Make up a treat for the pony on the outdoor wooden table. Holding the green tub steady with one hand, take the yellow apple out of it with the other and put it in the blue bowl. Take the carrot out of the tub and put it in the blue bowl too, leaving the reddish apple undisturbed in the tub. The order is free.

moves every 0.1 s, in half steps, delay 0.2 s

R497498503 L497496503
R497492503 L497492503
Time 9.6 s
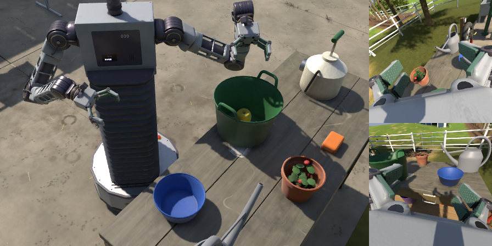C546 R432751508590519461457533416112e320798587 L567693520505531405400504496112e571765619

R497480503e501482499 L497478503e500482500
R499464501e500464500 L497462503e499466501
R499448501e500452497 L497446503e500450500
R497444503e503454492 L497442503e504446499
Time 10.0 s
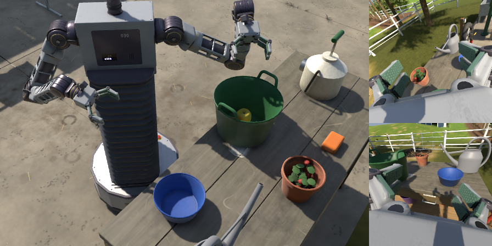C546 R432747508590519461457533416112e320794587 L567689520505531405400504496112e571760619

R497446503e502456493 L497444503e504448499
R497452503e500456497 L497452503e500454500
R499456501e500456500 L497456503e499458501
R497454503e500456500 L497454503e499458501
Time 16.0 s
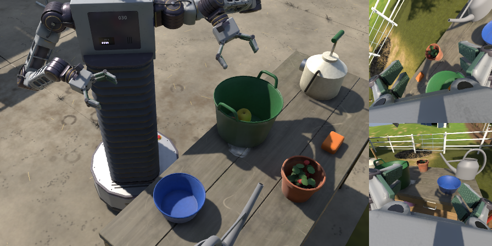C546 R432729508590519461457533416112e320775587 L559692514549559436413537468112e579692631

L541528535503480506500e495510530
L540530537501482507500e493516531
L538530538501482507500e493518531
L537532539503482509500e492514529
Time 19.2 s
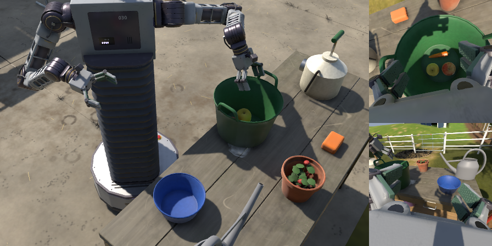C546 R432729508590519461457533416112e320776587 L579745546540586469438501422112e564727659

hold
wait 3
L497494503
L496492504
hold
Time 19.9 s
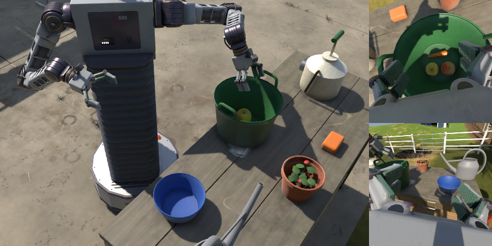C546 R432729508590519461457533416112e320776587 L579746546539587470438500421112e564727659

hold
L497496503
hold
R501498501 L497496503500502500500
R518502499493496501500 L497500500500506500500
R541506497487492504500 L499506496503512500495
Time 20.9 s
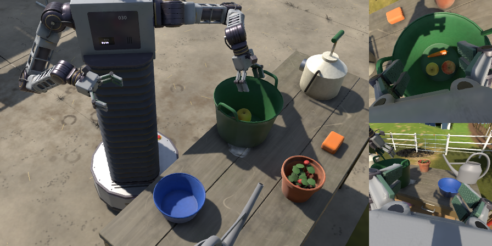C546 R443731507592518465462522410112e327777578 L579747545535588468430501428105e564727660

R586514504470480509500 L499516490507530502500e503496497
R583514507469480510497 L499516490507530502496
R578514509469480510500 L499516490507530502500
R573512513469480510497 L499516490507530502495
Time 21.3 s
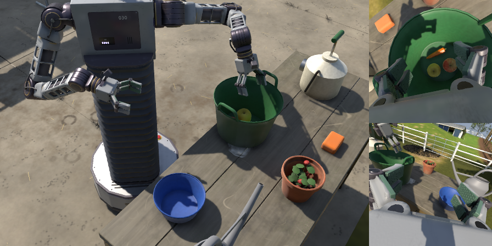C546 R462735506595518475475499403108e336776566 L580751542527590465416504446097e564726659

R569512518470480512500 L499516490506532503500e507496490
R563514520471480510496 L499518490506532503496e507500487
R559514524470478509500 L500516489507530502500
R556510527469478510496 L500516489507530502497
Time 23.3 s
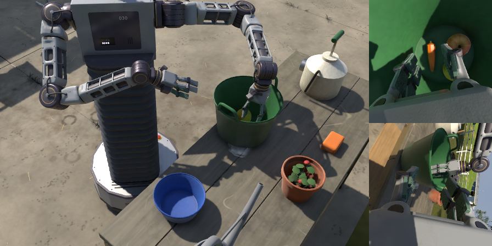C546 R514750541586550510551419471060e371755533 L583784532485598486417496555053e576714639

R517506530481486507500 L499528501504518502500e511474468
R512502522486490505500 L499518501503512500500e508482473
R504498513491494503500 L499506501500506500500
R500498506497498500497 L499500501500502500500
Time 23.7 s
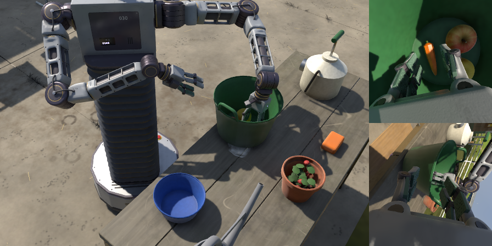C546 R520752548582556511557419490057e377750531 L583792532483598492426493567051e578710633

R497496503500500500497 L497496503
hold
hold
hold
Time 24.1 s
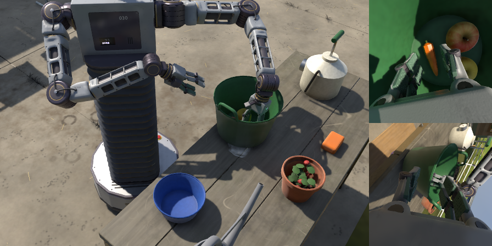C546 R520752549581557511558419493054e378750531 L583792532482598492428492568051e578710633

hold
hold
R496494504
hold
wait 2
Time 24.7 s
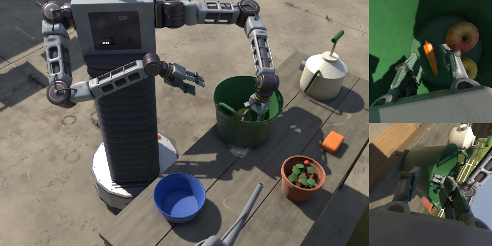C546 R520752549581557511558419493054e378750531 L583792532482598492427493568051e578710633

R517508501e520508509 L497508500
R540518498499500499497 L497520500
R554526499 L496528498
R555528497500500500494 L496528498
R548528499 L493526498
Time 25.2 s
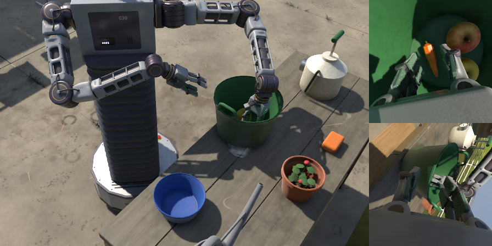C546 R526755549581557511558419493051e384751533 L583796531482598492427492568051e579709631

R540524501500502500494 L492524500
R532520502 L492524500e505486479
R527518502499500499461 L493524501e505486476
R516510502 L493524501e503490477
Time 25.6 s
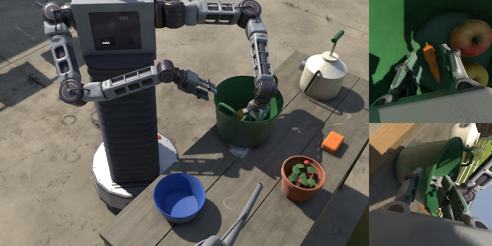C546 R536761548581557511558419493040e392751535 L582802531482598492427492568051e580708628

R504502502 L494522500e503494477
R499496501 L494516500
R497498503500500500500 L493512501
L496504501
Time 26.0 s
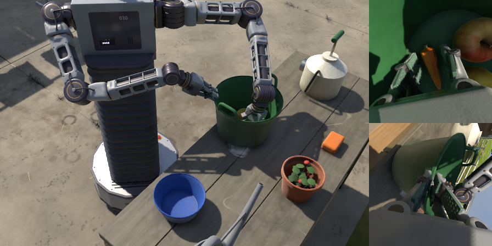C546 R540763548581557511558419493008e394750536 L581808530482598492427492568051e580706624

hold
hold
L497496503500500500471
hold
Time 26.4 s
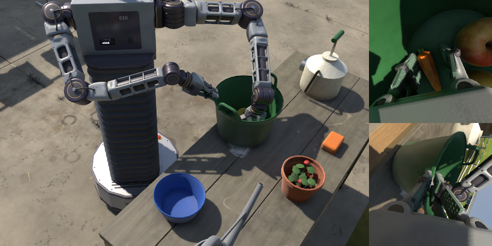C546 R540763548581558511558419492007e394750536 L581809530482598492427492568051e580706624

hold
hold
hold
hold
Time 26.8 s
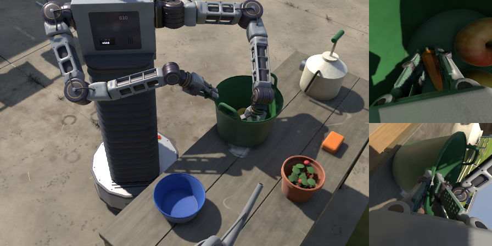C546 R540763548581558511559419492007e394750536 L581810530482598492427492568029e580706624

L500472503499498499495
L501448504
L501432504
L501426504501500501500
L500414506500496503500
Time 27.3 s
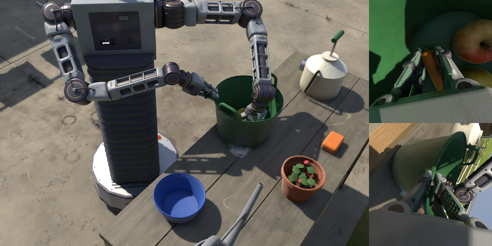C546 R540763548581558511559419492007e394750536 L581803530483598491427493568029e580706629

L498404507500494503500
L495394510500492503500
L495390510500490503500
L495388510500490503500e495508515
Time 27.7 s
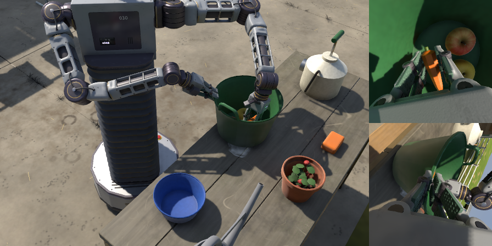C546 R540763548581558511559419492007e394750536 L582785531482598490425493565029e578706636

L493388507501490504500e498508504
L487388493500486506500e503500489
L482394475500482506500e508494471
L473408451498478507500
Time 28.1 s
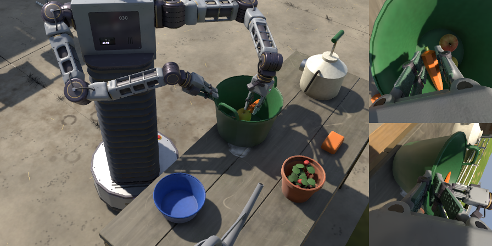C546 R540763548581558511558419492007e394750536 L581762533481597489420491559029e577708639

L467424430497474508500
L461444415497472508500
L460458405496472507500
L458468403496472507500
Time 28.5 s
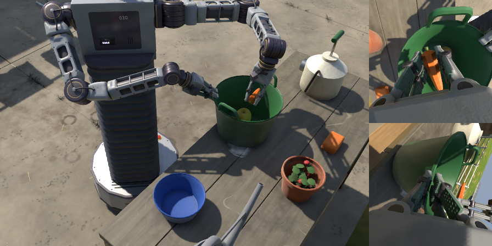C546 R540763548581558511559419492007e394750536 L576744521478596484412487545029e580704627

L458470403494472508500
L458472403495470510500
L458476403497470508500
L452482402496470507500
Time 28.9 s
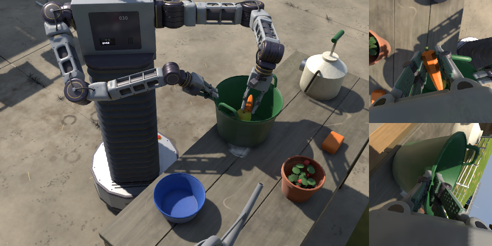C546 R540763548581558511559419492007e394750536 L568738500476594478405482526029e581699610

L446488405496470507500e485478423
L442498409494472508500e482476426
L439506412494472508500e480484426
L434520419496472507500e478492433
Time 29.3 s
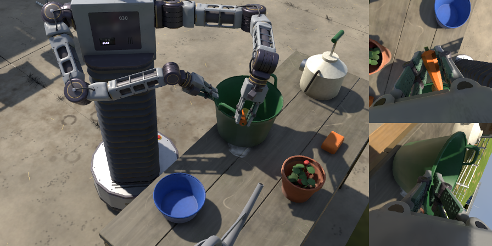C546 R540763548581558511559419492007e394750536 L558735479476593471403476505029e578694593

L429530424496472507500
L426542433496474507500
L423548441496478507500
L422554450496480504500
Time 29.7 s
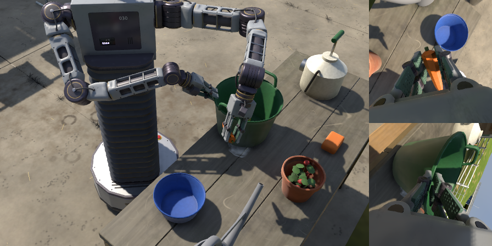C546 R540763548581558511559419492007e394750536 L544740461477591464405470486029e573693579

L422560455496480504500
L423564460497480506500
L423564460497482506500
L423564460497482506500e461512444
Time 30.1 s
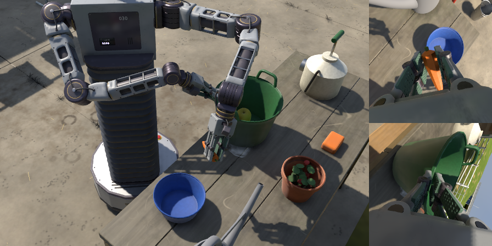C546 R540763548581558511559419492007e394750536 L528753449479589460410466472029e568695568

L425564461496482504500
L429558465496484504500
L436554470496484504500
L450542476497488503500
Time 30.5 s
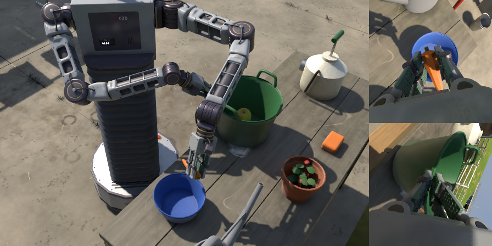C546 R540763548581558511559419492007e394750536 L513767440481588456416462461029e559698556

L464530482499492501500
L480514494499496501500
L493502501
hold
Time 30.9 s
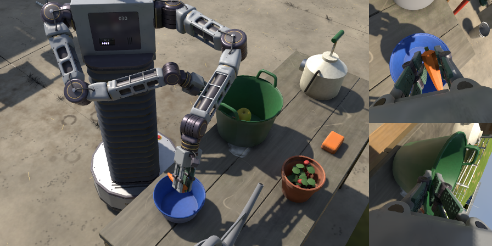C546 R540763548581558511558419492007e394750536 L503776434483587453420460455029e554701550

hold
L497520500
L496546498
L493570498
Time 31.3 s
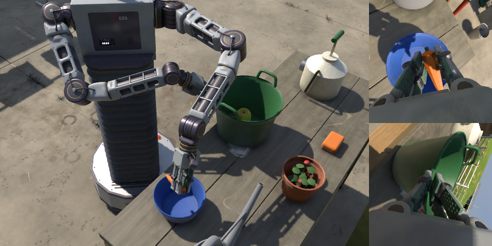C546 R540763548581558511559419492007e394750536 L503776434483587453420460455029e553701550

L493576496e472532477
L495576494
L493566493
L493554493
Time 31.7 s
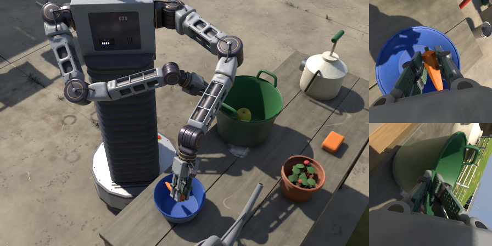C546 R540763548581558511559419492007e394750536 L502792433483587453420460455029e549708546

L493542493
L495532494
L494524497500500500512
L496512498
